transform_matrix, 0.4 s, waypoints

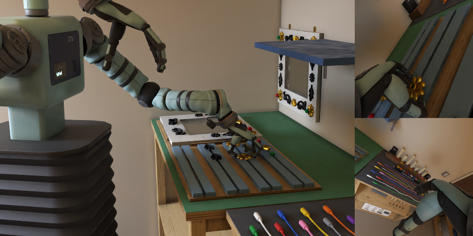R 398 -395 394, 0 0 -100, 100 0 0, 81, tips 13 -10 103, 18 89 104, 3 90 105. L 556 205 20, 0 0 -100, -100 3 0, 33, tips 12 -8 91, 13 -70 92, 5 -37 62. Base. Camera 638 -1148 495, -21 95 -24, 98 21 -3
right matrix: 0.002 1.000 0.003 0.398 1.000 -0.002 0.003 -0.395 0.003 0.003 -1.000 0.394; gripper: 0.081; thumb: 0.013 -0.010 0.103; index: 0.018 0.089 0.104; middle: 0.003 0.090 0.105
left matrix: -0.035 -0.999 -0.001 0.556 -0.999 0.035 0.000 0.205 0.000 0.001 -1.000 0.020; gripper: 0.033; thumb: 0.012 -0.008 0.091; index: 0.013 -0.070 0.092; middle: 0.005 -0.037 0.062
base: 0.000 0.000 0.000

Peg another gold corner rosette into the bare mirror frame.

right matrix: 0.001 1.000 0.001 0.399 1.000 -0.001 0.000 -0.395 0.000 0.001 -1.000 0.394
left matrix: -0.035 -0.999 -0.002 0.556 -0.999 0.035 0.001 0.204 -0.001 0.002 -1.000 0.018; gripper: 0.025; thumb: 0.013 -0.013 0.090; index: 0.014 -0.066 0.091
base: 0.000 -0.001 -0.001
